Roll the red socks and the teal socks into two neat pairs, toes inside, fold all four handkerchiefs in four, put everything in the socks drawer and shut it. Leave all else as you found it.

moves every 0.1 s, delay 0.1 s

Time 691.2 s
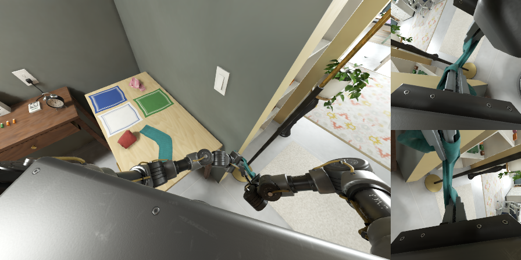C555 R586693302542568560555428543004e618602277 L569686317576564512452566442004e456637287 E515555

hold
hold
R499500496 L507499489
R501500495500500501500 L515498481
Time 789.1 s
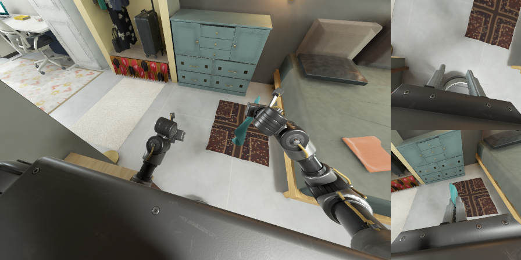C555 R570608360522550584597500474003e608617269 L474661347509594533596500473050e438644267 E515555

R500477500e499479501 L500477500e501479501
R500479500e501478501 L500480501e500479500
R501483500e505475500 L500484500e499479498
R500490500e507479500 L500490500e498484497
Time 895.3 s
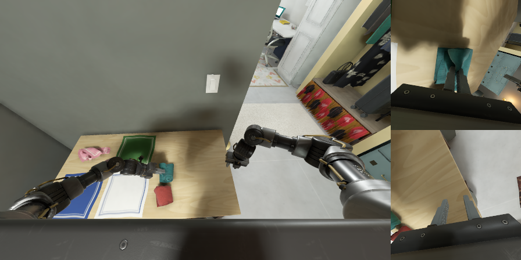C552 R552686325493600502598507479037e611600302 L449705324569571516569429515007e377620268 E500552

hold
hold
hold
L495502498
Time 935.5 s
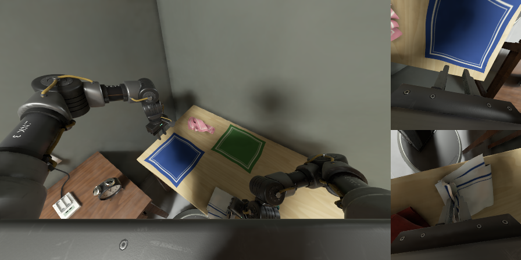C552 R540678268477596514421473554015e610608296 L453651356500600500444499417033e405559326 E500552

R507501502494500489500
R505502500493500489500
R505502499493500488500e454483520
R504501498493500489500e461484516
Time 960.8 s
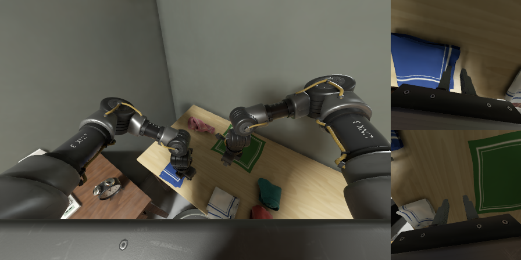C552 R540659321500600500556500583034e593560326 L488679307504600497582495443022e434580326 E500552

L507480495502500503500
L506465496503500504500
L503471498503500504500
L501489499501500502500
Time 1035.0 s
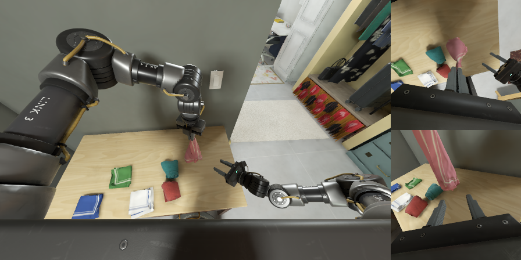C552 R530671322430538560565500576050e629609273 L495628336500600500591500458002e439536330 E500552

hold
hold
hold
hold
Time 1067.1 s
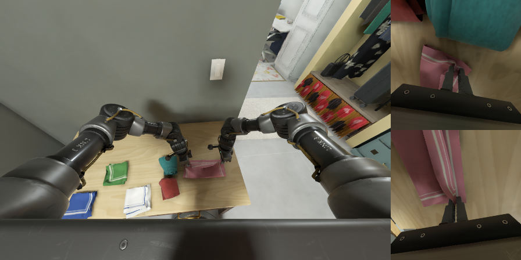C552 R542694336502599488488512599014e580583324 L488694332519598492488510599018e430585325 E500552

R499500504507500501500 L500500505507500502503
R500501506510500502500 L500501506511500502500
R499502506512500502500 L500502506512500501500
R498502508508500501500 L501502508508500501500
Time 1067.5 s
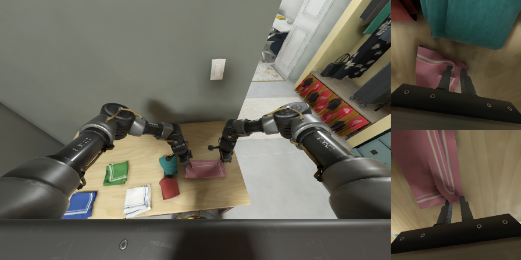C552 R542695338500600500487500599020e584583323 L488694334517599504487499599022e430585324 E500552

R498501511503500500503 L501501512
R498500514 L502501514501500500500
R498500514e492497502 L503500514
R498500513e492497502 L504500514
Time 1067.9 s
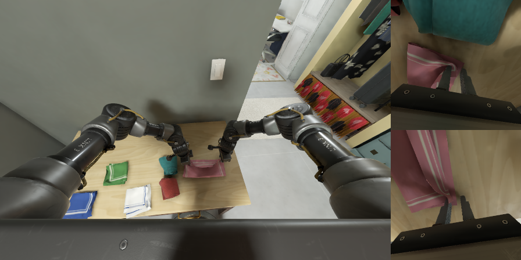C552 R541695343500600505488495599023e582583323 L489695339516598508487494599022e432585325 E500552

R499497512500500500509e493496503 L504497513500500500509
R499483510497500500500 L503484510497500500500
R499468507495499500500 L502469507495500499500
R500472498496493500500 L495469503496500501500
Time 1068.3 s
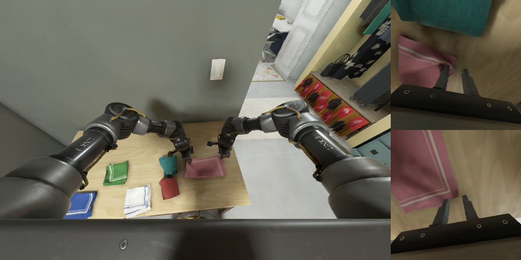C552 R540690348500600502487498599032e581578325 L491690344516598506487496599031e433580326 E500552

R502485489498486499503 L488476500497500504500
R502492485500482499500 L485480499498500505500e496479505
R503493485500482500500 L484481499499500505500
R503493485500482500500 L483481499499500505500
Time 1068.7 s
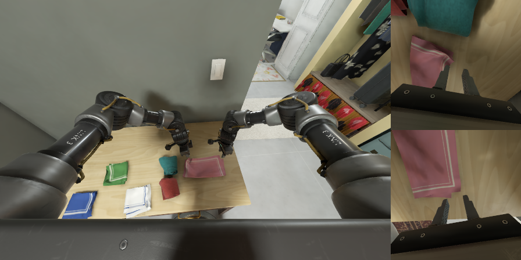C552 R541684343500600500468500595035e584573326 L486680345512599502487499599031e431572329 E500552

R503493485500482500503e511498498 L484482499499500505500
R502493485500482500500 L484481500499500505500
R503493485500482500500 L484481499499500505500
R502493485500482500500 L484480499499500505500
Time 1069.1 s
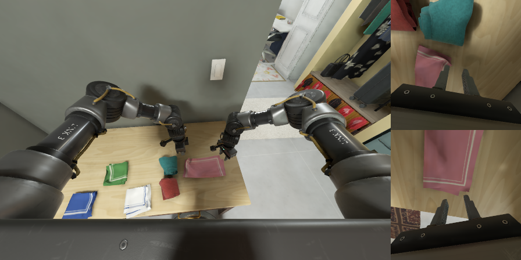C552 R542681337500600500444500583038e588571326 L479672344505600501488499599031e428565330 E500552

R502493487499483500500 L485482499499500504500
R501496492499489500500 L490489499499500503500
R501499497
hold
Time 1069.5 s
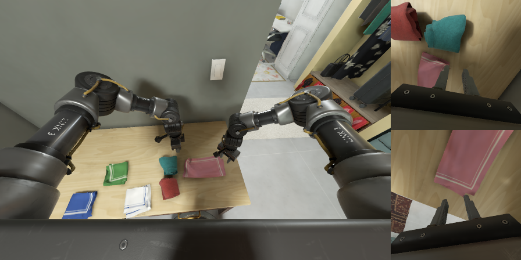C552 R543679333500600499429500570038e589569326 L474666344500600500487500599031e427560330 E500552

hold
hold
R499503499501493500500 L481498494500497500500
R498506499501485500503 L462496488500494500500
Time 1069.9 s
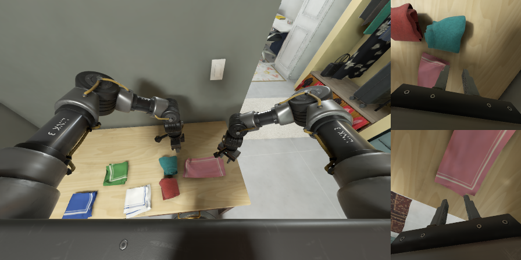C552 R543679333500600499428500570038e588569326 L473666344500600500487500599031e424560330 E500552

R497507498500481501500e499506499 L452494486500493499500
R496506499500481501500e500505499 L452494485500493499500
R497507498501481501500e501508498 L453494485500493500500
R498507499501481501500e502510497 L454495485500493500500
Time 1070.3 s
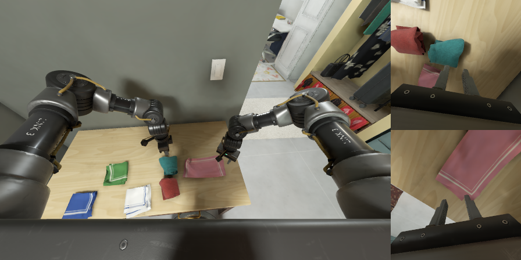C552 R542682332499600500412499548041e589572325 L454664338500600501477500597031e404557326 E500552

R499507499500481501500e501508498 L455495486500493500500
R499507499500481501500 L454494486499493500500
R498507499501481500500 L453494486499493500500e455500475
R497507499501481501500e498505499 L452495485500492500500e454501471
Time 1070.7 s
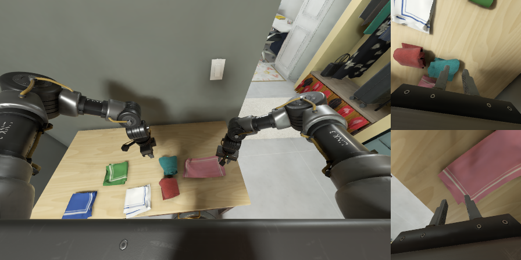C552 R541684332498600500403498525041e588574325 L437662333500600500468500595031e390555320 E500552

R497507498501481501500e500507498 L453496485500492500500
R499509498500483501500e501511497 L457495486500494500500
R500518499500489500500e500519494 L474496491500496501500
R500526500
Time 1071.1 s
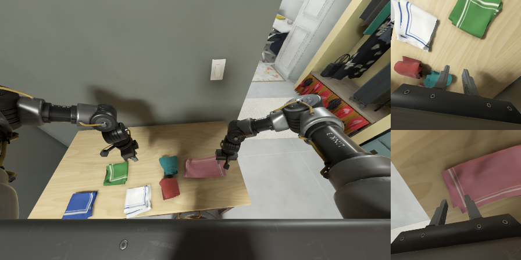C552 R541689332497600500400497496041e588579324 L416660326501600501458500591031e370554306 E500552

R501524500 L500500501
R501515501
hold
R499501499501500500495
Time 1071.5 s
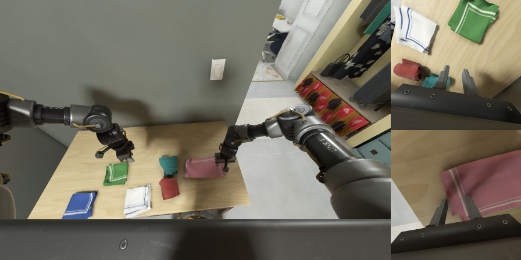C552 R540697331497600500400497495041e586584322 L415660326500600500457500590031e370554306 E500552

hold
R497502500500500501490
R496502500
R495502500500500500483
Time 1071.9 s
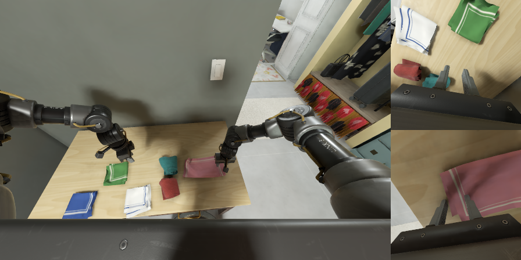C552 R540697332497600500400497495041e586584322 L415660326500600500457499590031e370554306 E500552

R493502500
R496502499500501500490
R496502499
R498502499500500500496
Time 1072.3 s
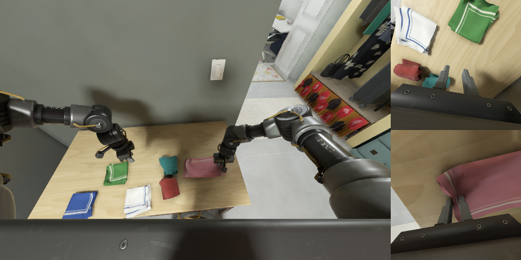C552 R538697332497600501400497495015e585585322 L416660326500600500457500590031e371554306 E500552

R497502499
R496502499499500500494
R495502499499500500494
R496502499
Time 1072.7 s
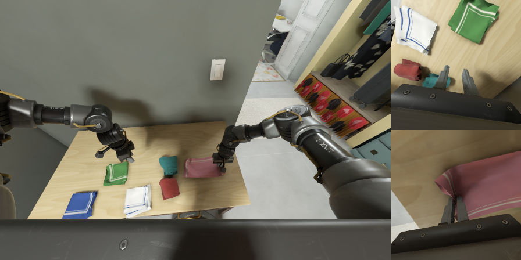C552 R537697332497600500400497495007e583585323 L415660326500600500457499590031e370554306 E500552

hold
hold
R499502500
hold
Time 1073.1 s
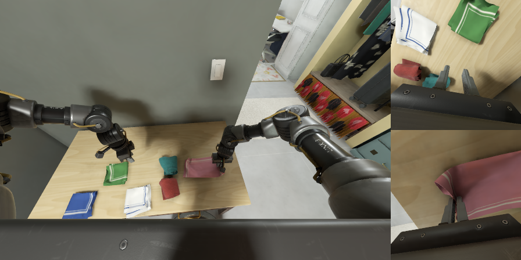C552 R536697331497600500400497495007e583585323 L415660326500600500457499590031e370554306 E500552

hold
R494492499500500499500
R488481499500500497500
R481474499500500496500
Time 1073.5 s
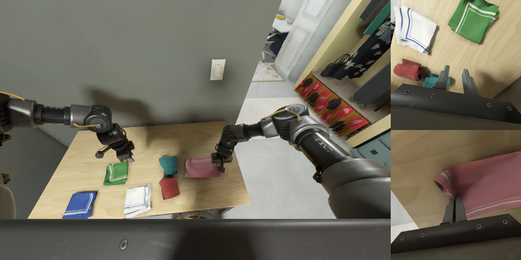C552 R534693331499600500400499495003e580583324 L415660326500600500457499590031e370554306 E500552

R480474498500500496500
R486482499
hold
R500500500
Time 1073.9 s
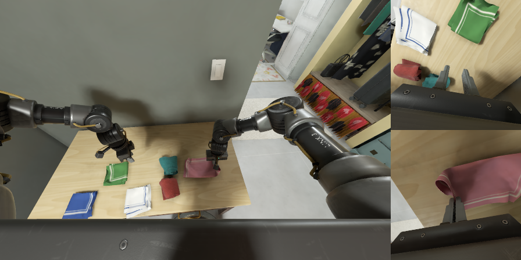C552 R529686331502600500400502495003e575579326 L416660326500600500457500590031e371554306 E500552

hold
hold
hold
R486488499500500499500
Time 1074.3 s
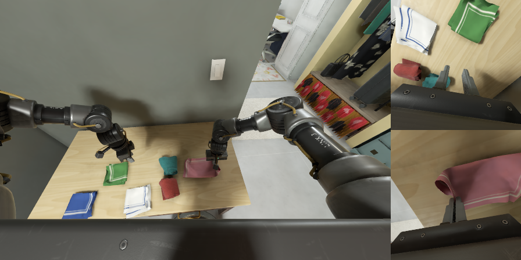C552 R528686331502600500400502495003e575579326 L415660326500600500457500590031e370554306 E500552

R473477498500500498500
R464476498501500496500
R462484498501500495500
R462497498500500495500e450499498
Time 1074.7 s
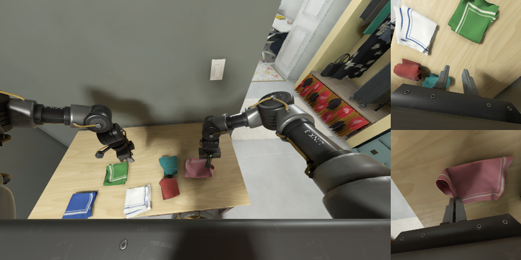C552 R515678330507600501400507495003e561575328 L415660326500600500457499590031e370554306 E500552

R465508498500500495500e450506493
R468518498500500495500e451513488
R470524498500500495500
R471526498501500496500
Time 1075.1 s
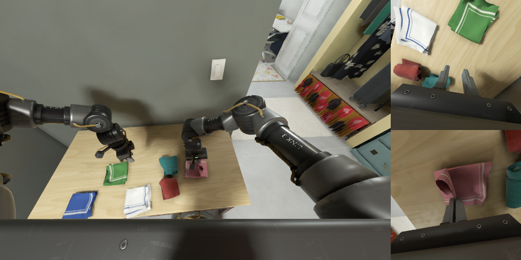C552 R501684329514599500401514495003e540579323 L415659326500600500457499590031e370554306 E500552

R473525498501500497500e463527476
R477520499e471524478
R484513499e479517484
R491506500501500500500e489509491
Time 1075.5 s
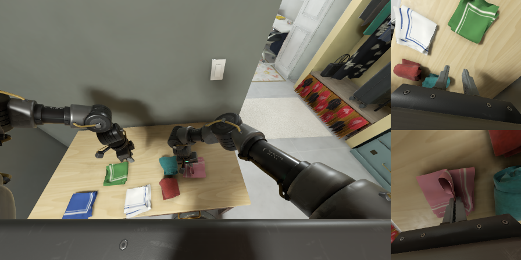C552 R491693329517599501402517495003e527589314 L416660326500600500457499590031e371554306 E500552

hold
hold
hold
R500500500
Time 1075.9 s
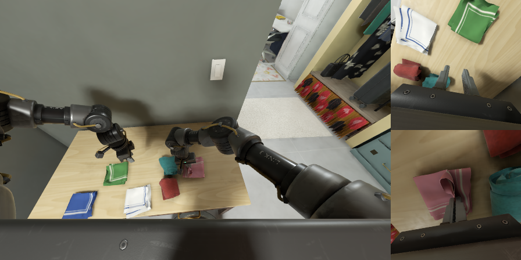C552 R490693329517599501402517495003e526590313 L415660326500600500457500590031e370554306 E500552

hold
R497501499500500502500
R494502499500500504505
R495502500
R497501500500500502509
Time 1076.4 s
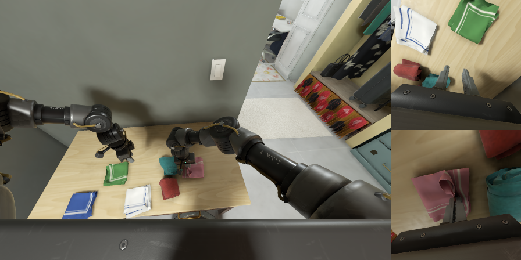C552 R489694329514599501401514495006e527590314 L415660326500600500457500590031e370554306 E500552

R498500500500500502500
R499500500500500503507
R498500500499500505500
R496501500499500507503
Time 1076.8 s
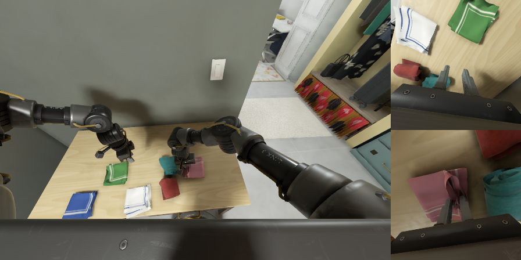C552 R488694329509600501401509495019e530590315 L416660326500600500457500590031e370554306 E500552

R495502499499500510500
R494503499499500512500
R493502499500500509500
R492501499
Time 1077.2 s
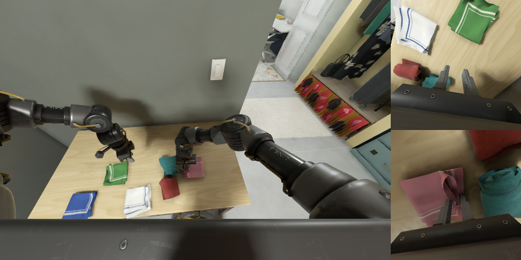C552 R485695328495600500400495495022e538591318 L415660326500600500457500590031e370554306 E500552

R491500499
R490500499
R490500499
R491498500500500500509
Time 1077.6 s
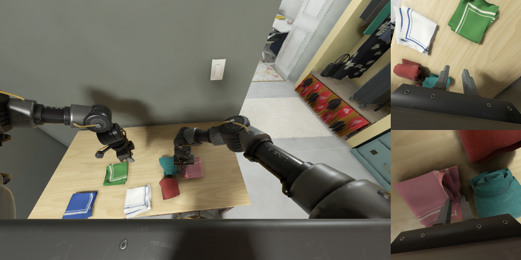C552 R482695328495600500400495495022e536592317 L416660326500600500457500590031e371554306 E500552

R492484500500500498500
R495468499500500495510
R509467496500504496500
R526476491500508498500
